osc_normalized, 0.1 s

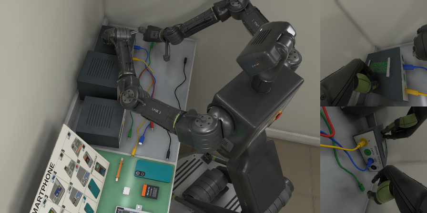R 635 -143 53, 38 -46 -80, 79 61 3, 13, tips 15 27 125, 15 67 126, 6 43 74, -10 41 66, -22 39 59. L 686 44 97, 5 -3 -100, -95 30 -6, 0, tips 15 -37 125, 16 -56 125, 7 -44 74, -10 -40 66, -21 -39 60. Base. Camera -184 754 1345, 33 -43 -84, -70 -71 8

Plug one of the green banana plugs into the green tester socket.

[0.005, -0.011, -0.033, 0.002, 0.001, -0.038, 0.73, 0.000, 0.000, 0.000, 0.000, 0.000, 0.000, 0.000, 0.000, 0.000, 0.000, 0.000, 0.000, 0.000, 0.000, 0.000, 0.000, 0.000, 0.000, 0.000, 0.000, 0.000, 1.00, 0.000, 0.000, 0.000, 0.000, 0.000, 0.000, 0.000, 0.000, 0.000, 0.000, 0.000, 0.000, 0.000, 0.000, 0.000, 0.000, 0.000, 0.000]
